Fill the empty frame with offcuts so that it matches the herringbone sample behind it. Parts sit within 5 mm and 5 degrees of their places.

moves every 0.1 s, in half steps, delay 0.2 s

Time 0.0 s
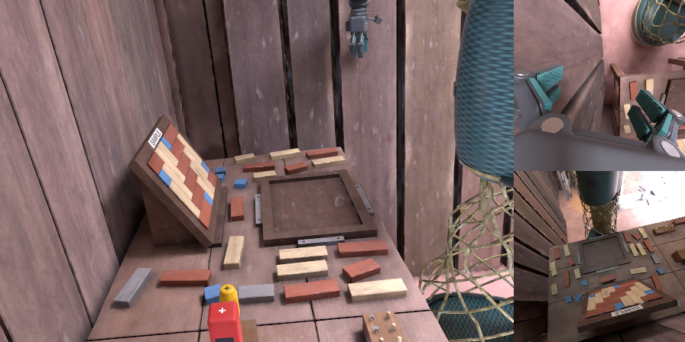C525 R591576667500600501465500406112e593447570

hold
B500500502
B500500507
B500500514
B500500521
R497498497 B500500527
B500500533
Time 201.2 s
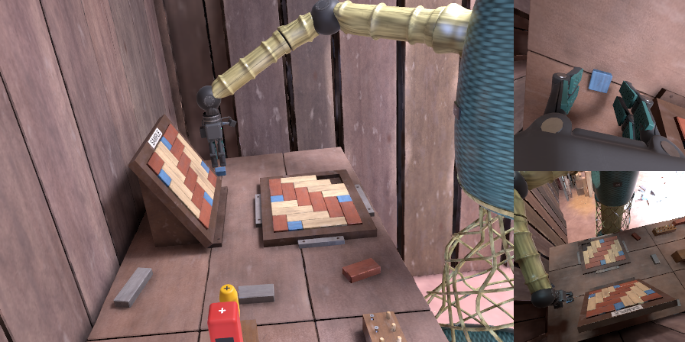C525 R447645599500600500511500401064e554532608

R504526499
R501510497
hold
hold
R500500500501500502460
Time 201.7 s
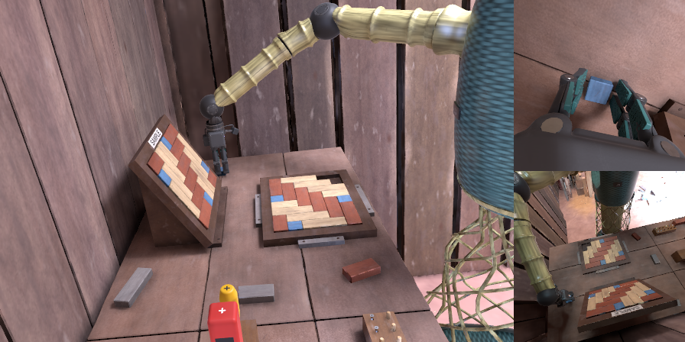C525 R449653599500600500513500401051e553536607

R500500500501500502460
R500498500500500500460
R499498498500500500461
hold
hold
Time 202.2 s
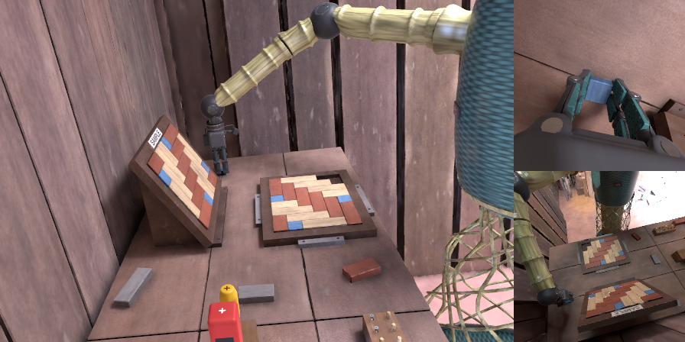C525 R449653599500600500513500401039e553536608

hold
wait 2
R500486500
R502472499e509486507
R509452496500496500500e517476515
R522442489499490498500
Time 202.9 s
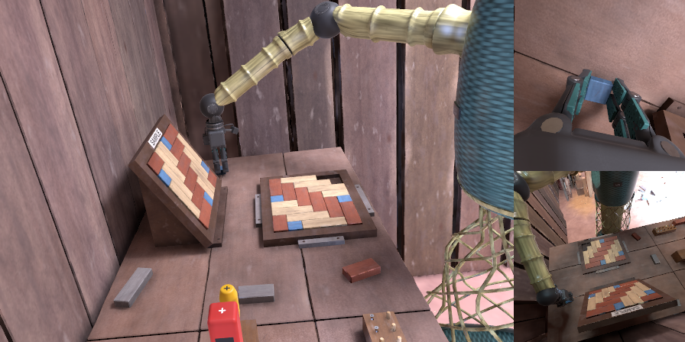C525 R448651599499600500513500401039e554535608

R544452481499482498500
R568476471499472498500
R578490469500466500500e548472539
R578496469499466498500e549476537
R577500467499466498500e546482534
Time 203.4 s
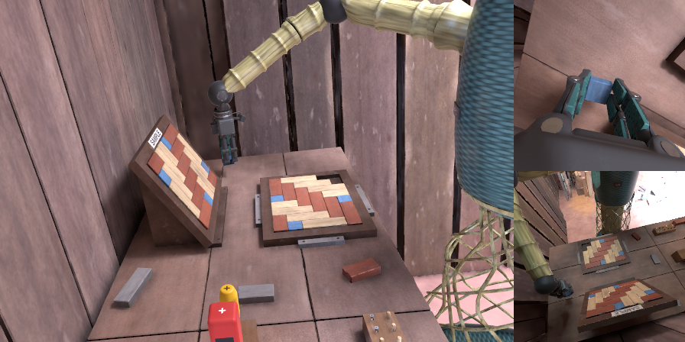C525 R460640594499600500530501405039e562525614

R579500467499464498500
R579500467499464498500
R579500467499466498500
R577500467499466498500e543492528
R578498469499466498500
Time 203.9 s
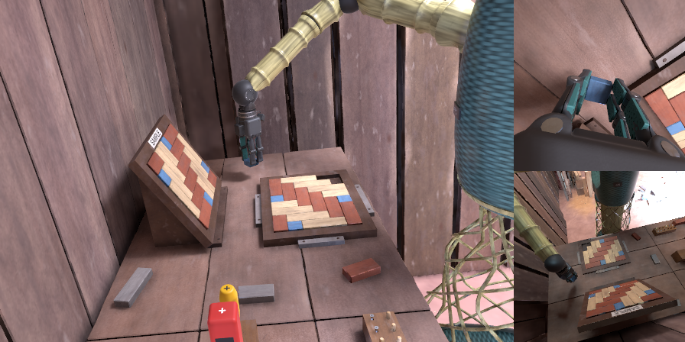C525 R481640585499600501560501420039e575519623

R580500468499466498500
R577500467499464498500e539492521
R577498467499464498500e542498524
R578498469499466498500e541496522
R578500469499466498500e538494520
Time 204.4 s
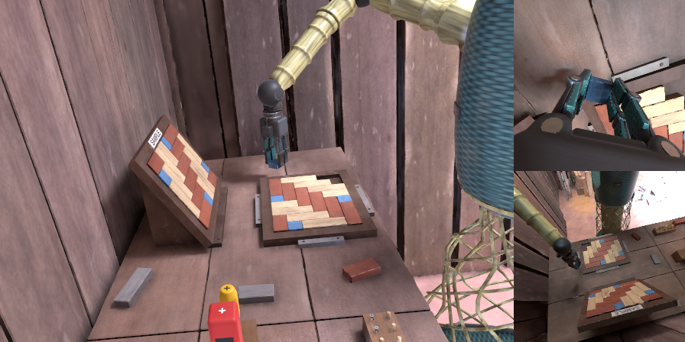C525 R503640577499600500583501444039e586515629

R577500467499466498500e534498517
R577498465499466498500e534498517
R579500467499466498500e532498515
R577500467499466498500e529498514
R574500469500466500500e529500512
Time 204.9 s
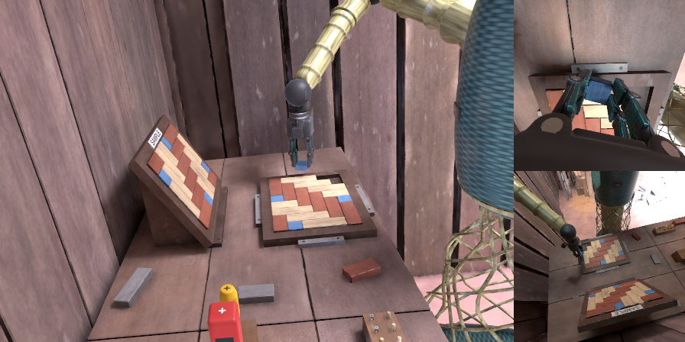C525 R524640568499600500597501474039e597515635

R563506475500470500500e521504509
R548510479499476498500e512504508
R525508488499486498500
R507508497
R502504499
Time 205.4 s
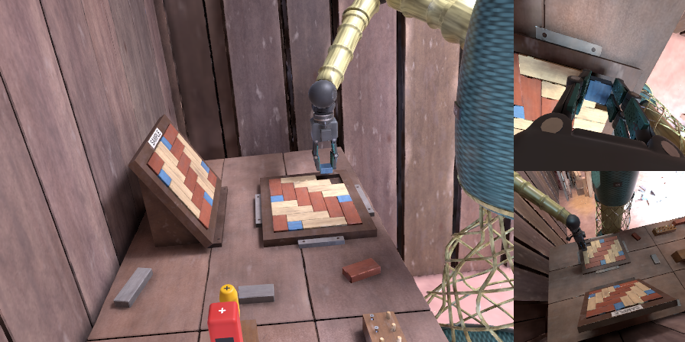C525 R541642561500600500600500501039e603515638

hold
hold
R502506499
R504512499
R504514499
R502510499
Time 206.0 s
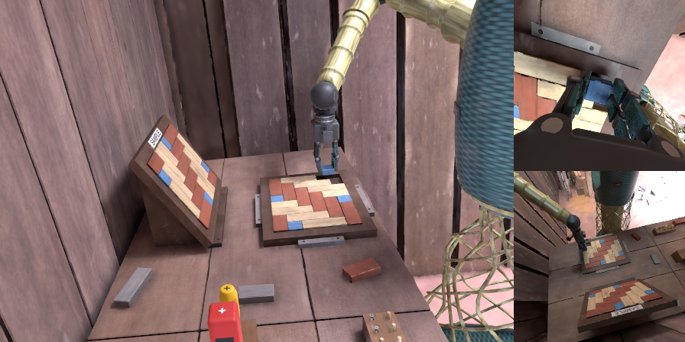C525 R542643561500600500600500502039e603516638

hold
hold
hold
R499500498499502503500
R499502498
R500506500500500500500
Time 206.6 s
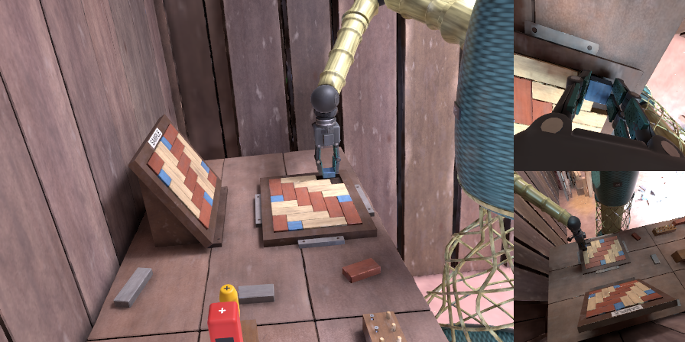C525 R542645561500600500600500502039e602517637

R500510500
R500514500
R500516500
R500514500
R499512498
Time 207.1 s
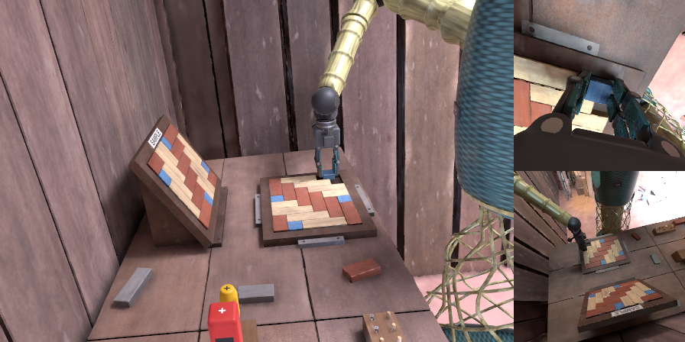C525 R542648561499600500600501501039e601518637

R499506498
R499502498500500500510
R500502500500500500507
hold
hold
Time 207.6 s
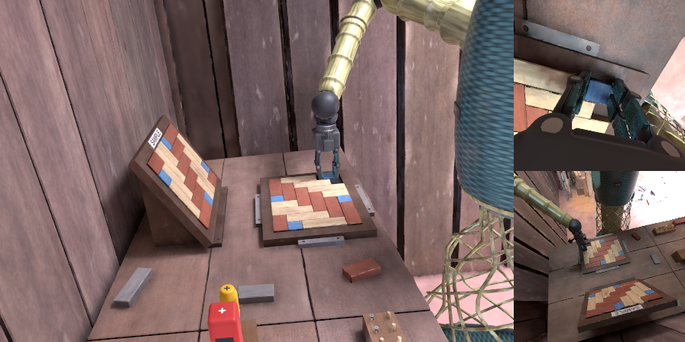C525 R542650561499600500600501501040e599519637

R501500497499500503500
R502496499500500517500e536514520
R502492499500500528500
R491494499498500522500
R476498499
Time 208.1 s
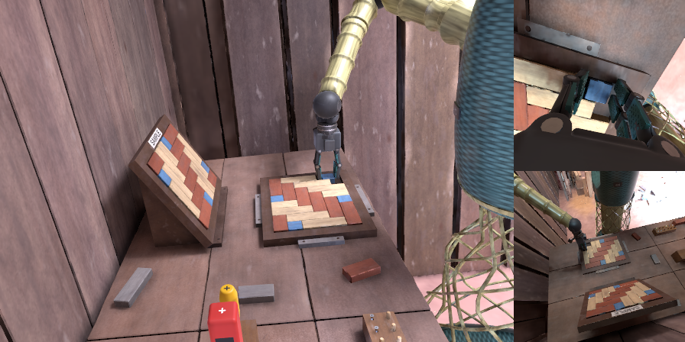C525 R542650561494600500600506501046e602520638

R473500496
R480500497
R489500500
hold
hold
